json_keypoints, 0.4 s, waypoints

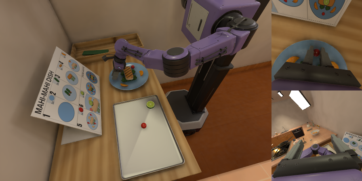R 372 78 554, 22 97 -7, 97 -23 -10, 94. L 626 88 34, 41 5 -91, 12 -99 -1, 24. Camera 508 701 593, -1 -64 -77, -99 10 -7
{"right": {"points": [345.2, -38.7, 562.2, 316.5, 91.0, 559.6, 426.9, 65.1, 548.0]}, "left": {"points": [576.3, 81.2, 143.6, 628.4, 65.6, 34.3, 623.1, 109.6, 34.6]}}

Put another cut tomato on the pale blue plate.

{"right": {"points": [344.6, -38.7, 562.2, 315.8, 91.0, 559.6, 426.3, 65.1, 548.0]}, "left": {"points": [576.8, 81.1, 137.8, 628.4, 66.6, 28.4, 623.2, 108.6, 28.5]}}
